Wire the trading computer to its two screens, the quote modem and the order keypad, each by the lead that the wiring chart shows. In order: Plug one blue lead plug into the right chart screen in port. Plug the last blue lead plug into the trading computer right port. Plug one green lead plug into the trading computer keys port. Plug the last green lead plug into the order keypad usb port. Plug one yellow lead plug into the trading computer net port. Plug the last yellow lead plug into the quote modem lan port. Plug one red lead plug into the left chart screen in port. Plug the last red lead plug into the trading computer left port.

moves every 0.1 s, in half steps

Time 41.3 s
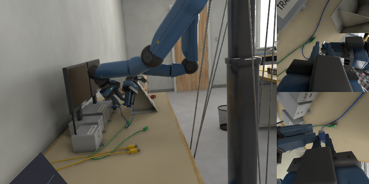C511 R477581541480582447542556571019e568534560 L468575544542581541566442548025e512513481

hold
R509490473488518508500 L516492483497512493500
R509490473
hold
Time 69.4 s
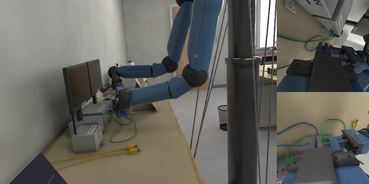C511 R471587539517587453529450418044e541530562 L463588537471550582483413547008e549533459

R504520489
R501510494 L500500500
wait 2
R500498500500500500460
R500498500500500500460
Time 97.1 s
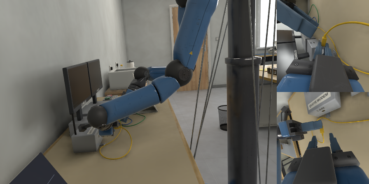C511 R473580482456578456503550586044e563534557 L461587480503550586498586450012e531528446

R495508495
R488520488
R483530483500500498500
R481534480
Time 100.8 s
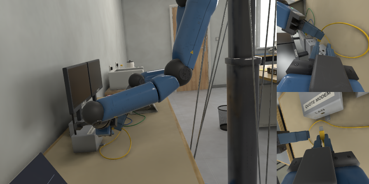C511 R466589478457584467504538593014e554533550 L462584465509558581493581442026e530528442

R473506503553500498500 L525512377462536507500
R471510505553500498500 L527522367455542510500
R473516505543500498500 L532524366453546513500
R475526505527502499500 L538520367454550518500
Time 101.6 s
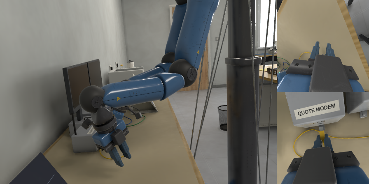C511 R458598480458591502505500600014e538525532 L480590408525595517428530438026e533528437

L568490387472564521500
R500498500 L573478394478562520500
L578466403480562519500
L582456412483562517500
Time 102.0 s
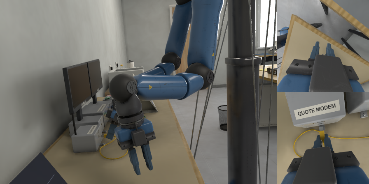C511 R457598479458591502504500600014e538525532 L496585385511599493404509474026e548532441

L584446422483562515500
L586438433480562510500
L584432443476560508500
L581430450476558508500
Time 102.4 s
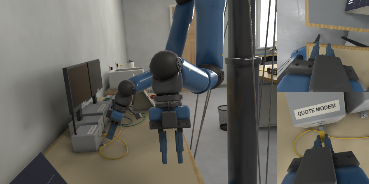C511 R457598479458591502504500600014e538525532 L514571371496597476402500518026e559534448

L569440460478550506500
L548456472485536505500
L527474485491520504500
L511490494496508501500
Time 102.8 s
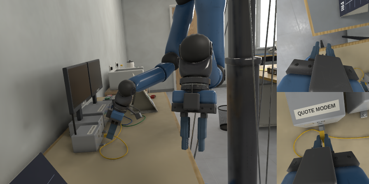C511 R457598479458591502505500600014e538525532 L523562366486594469408499540026e562534452

hold
hold
R492500500
R485500501
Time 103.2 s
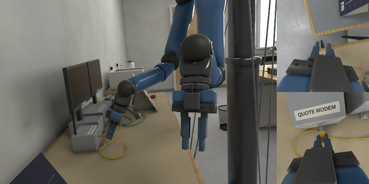C511 R456598479458591502504500600014e537524532 L523562366486594469409500540026e562534453

R484498499500498500500
R488500500
R487498502500500500500
R487500502
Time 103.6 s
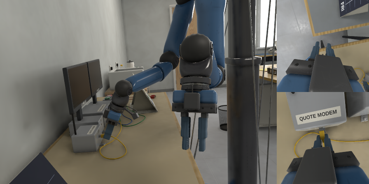C511 R454598479459591502504500600014e535523531 L523562366486594469409500540026e562534453

R484500501
R480500500 L498500500
R477500502
R477500502
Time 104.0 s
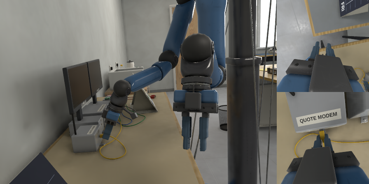C511 R453598479459591502504500600014e534522530 L524562366486594469409500540026e562534452

R473500501
R467500500
R463500501
R463500501
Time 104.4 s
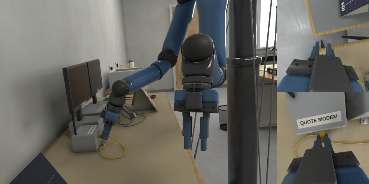C511 R452598480460592502504499600014e532521529 L524562366486594469409499540026e563534452

R467500502
R469500500
R480500500
R492500500
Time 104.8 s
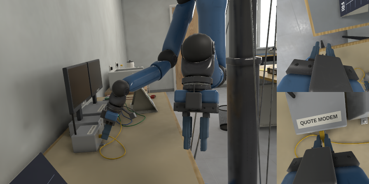C511 R452598480459591502504500600014e532521529 L524562366486594469409499540026e562534452

R498500500
R500500500
hold
hold
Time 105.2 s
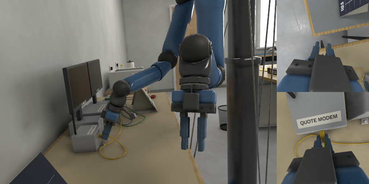C511 R452598480458591502504500600014e533522530 L523563366486594469409500540026e562534452

R500500502500500500510 L491502515498502498518
L478504532497504493500
R500500500 L461508558496508489500
L447510577496510487500
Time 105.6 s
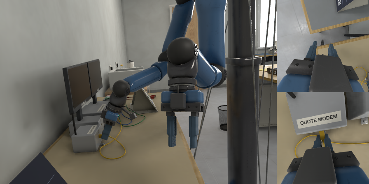C511 R452598479459591502504500600022e533522530 L517564375490594467411506544044e564534456

L438512590495512485500
R500498500 L435514596493512484500
R500496500 L437514598492514486500
R502492500 L440514601496516489500
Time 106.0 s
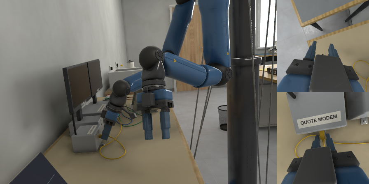C511 R452597480458591502504500600024e533522530 L503567396497593462417519552044e570534458

R512482502500498500500 L454514605503520496500
R523470506500492498503 L470516612507524503500
R541468518501480496500 L489516620516530511500
R557472531501466494500 L502514627523534517500
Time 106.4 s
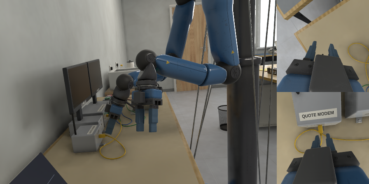C511 R458591482460592498493500600024e539526535 L498570421487595471428511569044e579533457

R573484546502450490500 L512514629527538519500
R579494556503438486500 L518514630528540522500
R580502562505434487500 L522512630532540522500
R581504564507434487500 L526510631534540523500
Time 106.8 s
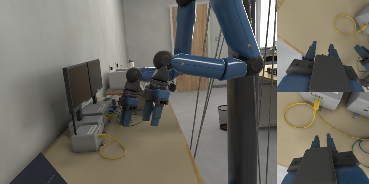C511 R476590494473595484449500586027e553533550 L502573449468595497451486586044e598527455

R583504565510434488500 L528508632536540523500
R581502564512432488500 L532506630541538522500
R581502566512432490500 L537504629543536520500
R581504568512434492500 L540502630545536521500
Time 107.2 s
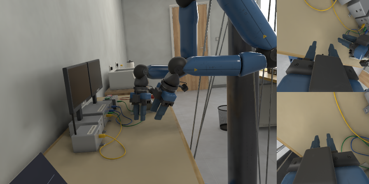C511 R494590508489598483414499551027e566534560 L510574478458584534481455587044e612519446

R581504568514434492500 L541500626545532521500
R581502568515434495500 L540498613544528516500
R579502568515434497500 L531498583535520511500
R576502569515434499500 L520496555525512507500
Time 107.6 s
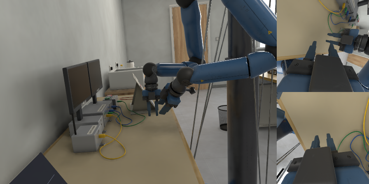C511 R512590523499600491400500503027e580533567 L518574498459567562501432573044e613516431

R573502567514436501500 L511498529514506503500
R566500559514442503500
R549500544510456502500 L500498502
R531500530506472501500
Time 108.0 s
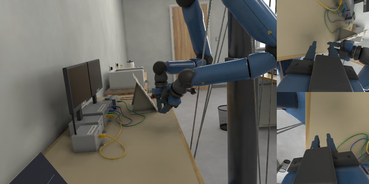C511 R524591535500600499406499465027e592529575 L519574501460564566503429571044e612516429

R513500515504486501500
L498500500
R500500498
R500500500
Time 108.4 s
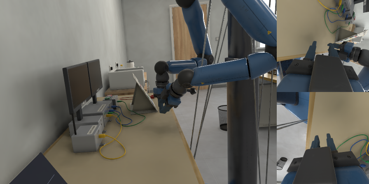C511 R526591536500600500408500461027e594529577 L519574501460564566503429571044e612516430

hold
R500490500e498490500 L500490500e500490502
R500474500e498474500 L500474500e500474502
R500460500e498462500 L500460500e500462500
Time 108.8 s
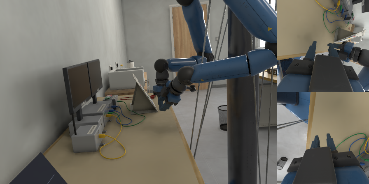C511 R526587536500600500408500461027e594526577 L519570501460564566503429571044e612513430

R500450500e500460500 L500450500e502458500
R500452500e500460500 L500450500e502458500
R500458500e498460500 L502456500e500460500
R500460500e498460500 L502460500e500460500
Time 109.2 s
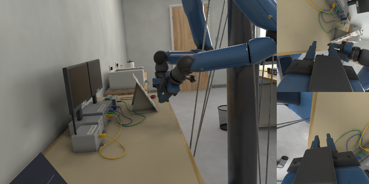C511 R525576536500600500408500461027e594517577 L519560501460564566503429571044e612504430

R500466500e498460500 L500468500e498462502
R500482500e498470500 L500482500e497472504
L500496500
hold
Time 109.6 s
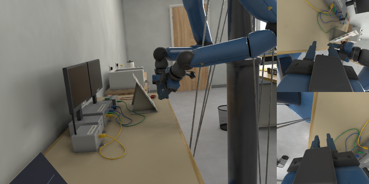C511 R526573536500600500408500461027e594511576 L519557501460564566503429571044e612498430

hold
hold
hold
B500498500
B500495500
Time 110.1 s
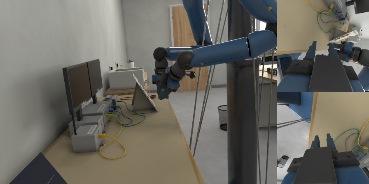C511 R526573536500600500408500461027e594511577 L519557501460564566503429571044e612498430

B499490500
B499485500
B499480500
B498476500
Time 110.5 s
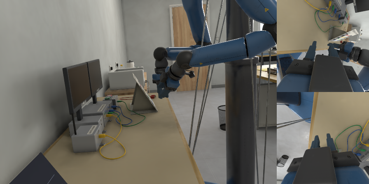C511 R526573543500600500408500461027e595511583 L520557508460564566503429571044e613498436

B498472500
B498468499
B498464499
B497461500
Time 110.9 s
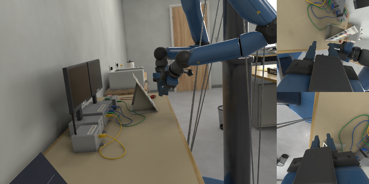C511 R528573558500600500408500462027e597511597 L521557523460564566503429571044e614498449

B497458500
B497454500
B497451499
B496449499
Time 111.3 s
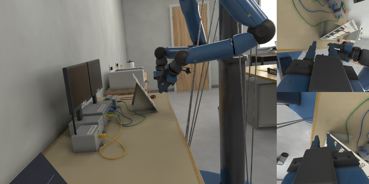C511 R530573578500600500408500462027e599511616 L524557543460564566503429571044e616498469

B496448500
B496446500
B496445500
B496444499
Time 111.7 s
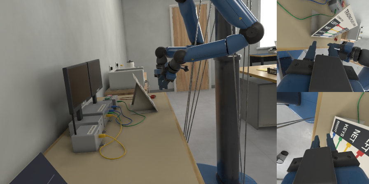C511 R533573602500600500408500462027e602511640 L526557567460564566503429571044e619498493

B496444499
B496443500
B496444500
B497445500
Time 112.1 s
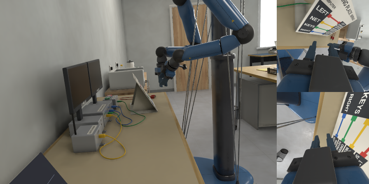C511 R536573627500600500408500462027e605511665 L529557592460564566503429571044e622498518

B497447499
B496448499
B496450499
B497452500
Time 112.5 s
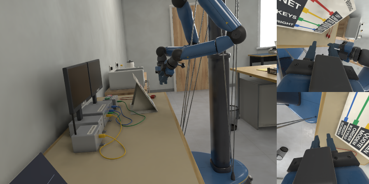C511 R539573650500600500407500462027e608511688 L532557615461564566503429571044e624498540

B497455500
B497458500
B497461500
B498465500
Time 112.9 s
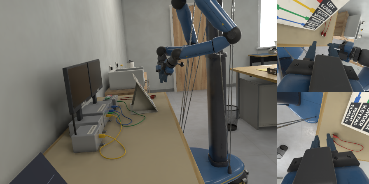C511 R541573668500600500407500462027e610511706 L534557633461564566503429571044e627498559

B498469500
B498472499
B498476499
B499481500
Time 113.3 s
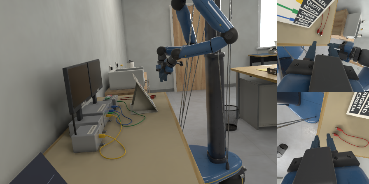C511 R542573680500600500407500462027e611511719 L535557645461564566503429571044e628498572

B499487500
B499491500
hold
hold
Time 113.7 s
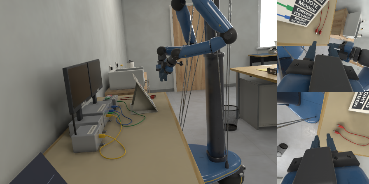C511 R543573683500600500407500462027e612511723 L536557648461564566503429571044e629498576

hold
hold
hold
hold
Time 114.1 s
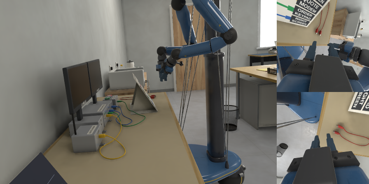C511 R543573683500600500407500462027e612511723 L536557648461564566503429571044e629498576

R494506499500490500500
R485512495500476500500
R471520493500460500500
R461528489500446500500
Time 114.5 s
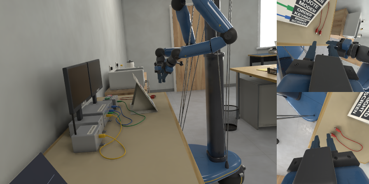C511 R538577682500600500418500442027e609512721 L536557648461564566503429571044e629498576

R455532488500436500500
R453534489500432500500
R453536489500432500500
R455536488500434500500
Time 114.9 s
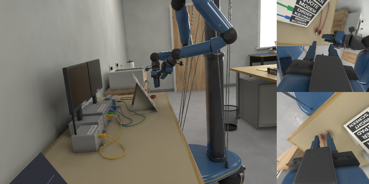C511 R528585679501600500457500410027e600515715 L536557648461564566503429571044e629498576

R463542489500446502500
R473546493500460502500
R486540498500478500500
R494528499500492500500
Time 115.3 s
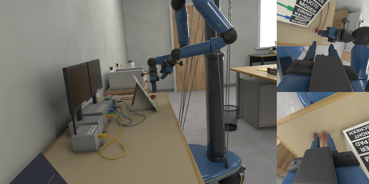C511 R523594678501600500481500402027e593516711 L536557648461564566503429571044e629498576

R500516500
hold
hold
hold
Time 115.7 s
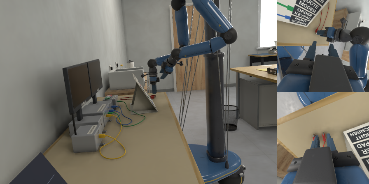C511 R523595678500600500481500402027e593516711 L536557648461564566503429571044e629498576

R500510498
R498524498
R498536498
R500540498
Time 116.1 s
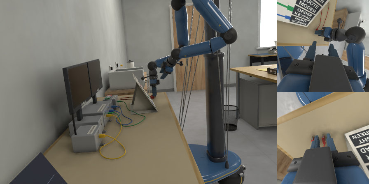C511 R523601678500600500481500402027e591516710 L536557648461564566503429571044e629498576

R500532500
R500520500
hold
hold
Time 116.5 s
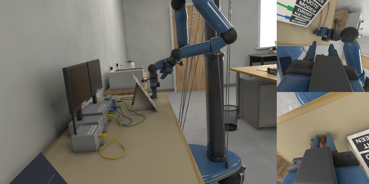C511 R523605677500600500481500402027e590517710 L536557648461564566503429571044e629498576

R500500500500502500473
R500500500
hold
hold
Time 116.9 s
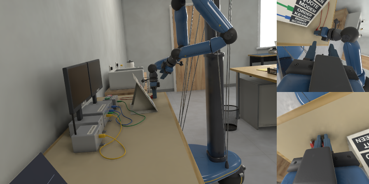C511 R523605677500600500480500402011e590517710 L536557648461564566503429571044e629498576

hold
hold
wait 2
R500486500
R500468500
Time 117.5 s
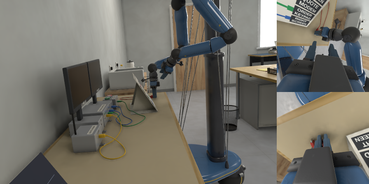C511 R523603677500600500480500402010e590517710 L536557648461564566503429571044e629498576

R500450500502502500500
R500438502504508501500
R500442502506522499500
R499456504509538496500
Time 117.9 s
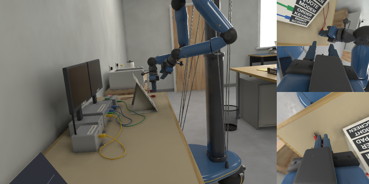C511 R523591678501600503469503405010e593516711 L536557648461564566503429571044e629498576

R497472506512552492500
R497484506514560490500 L498498502
R499488506514564488500 L494492509498502498500
R501488504514566488500 L490484521499504496500
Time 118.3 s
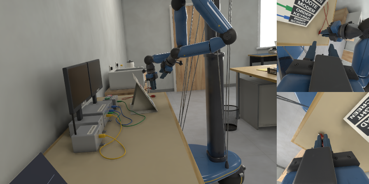C511 R523587679512599510431516430010e588517709 L535556649462565566503430571044e627499575

R501488504513566486500 L482472542497506493500
R502488502511564486500 L477468559496508491500
R500488500507564485500 L481484562
R500488500505566483500 L492510555500500500500
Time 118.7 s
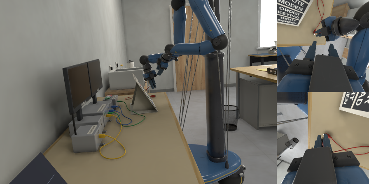C511 R523584679528596507408528472010e581517705 L531552661467568566503431572044e614506573

R502486498503566482500 L500536543503494507500
R505484495501564482500 L505548529504490509500
R505482493499564482500 L505538517503492507500
R501482492499564484500 L502520511
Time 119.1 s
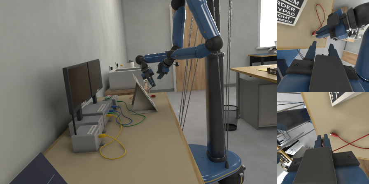C511 R524581678540591491411541518010e576516705 L532560667461564566503429571044e605507568

R501484492497566483500
R499484492493566484500 L500502502
R500482490491564484500
R498478487490564486500
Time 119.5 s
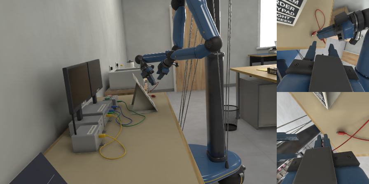C511 R523577676540585465435553555010e578517706 L532560668461565566503430571044e604508568

R498474487488564488500
R496474487486564489500
R494474487485566491500
R492474488485564493500
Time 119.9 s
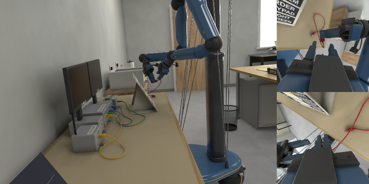C511 R522571673522577441472563572010e587517707 L532560668461565566503429571044e604508568

R492476490485562495500
R489480492487556496500
R493484495490542498500
R494488497494528501500
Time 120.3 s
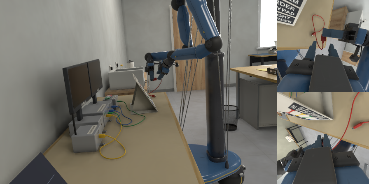C511 R520567672500571430500570571010e598516706 L532560668461565566503430571044e604508568

hold
R498500500498504500500
hold
hold
